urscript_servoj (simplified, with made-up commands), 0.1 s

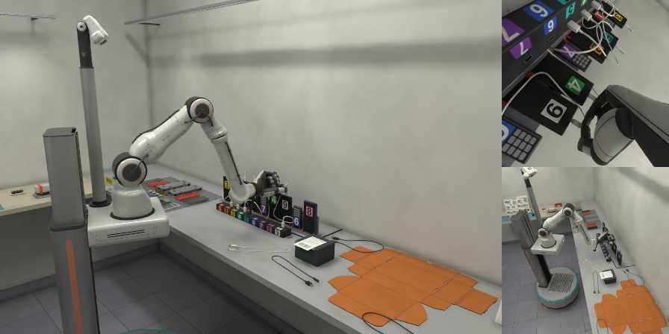R joints -4 47 114 -1 -84 -54, 791 123 974, 99 -16 -5, 16 99 3, 0, tips 23 57 155, 27 74 157, 9 64 89, -15 60 80, -31 59 73. Torso joints 577. Base. Camera -27 -1579 1538, 34 91 -24, 94 -35 -1
servoj([-0.0691, 0.8137, 1.9883, -0.0141, -1.4746, -0.9481])
rq_move(255)
set_thumb([0.023, 0.057, 0.155])
set_index([0.027, 0.074, 0.157])
set_middle([0.009, 0.064, 0.089])
set_ring([-0.015, 0.060, 0.080])
set_little([-0.031, 0.059, 0.073])
set_torso([0.577])
set_base([0.000, 0.000, 0.0000])

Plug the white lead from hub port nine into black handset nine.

servoj([-0.0946, 0.7695, 2.0032, -0.0163, -1.3229, -0.9600])
set_thumb([0.025, 0.066, 0.150])
set_index([0.029, 0.065, 0.152])
set_ring([-0.015, 0.061, 0.079])
set_little([-0.030, 0.059, 0.073])
